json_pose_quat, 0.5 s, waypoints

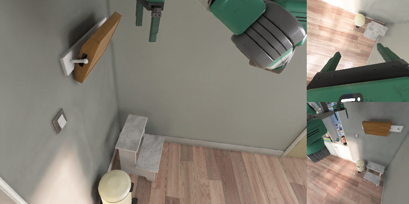R 454 86 1577, 8 -2 -100, 49 -87 6, 110. Base. Camera 374 666 1785, 5 -75 -66, -99 -11 6
{"arm": {"position": [0.454, 0.086, 1.577], "rotation": [0.020, 0.966, 0.256, 0.035], "gripper": 0.110}, "base": [0.000, 0.000, 0.000]}

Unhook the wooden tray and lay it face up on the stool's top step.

{"base": [0.041, 0.000, 0.000]}
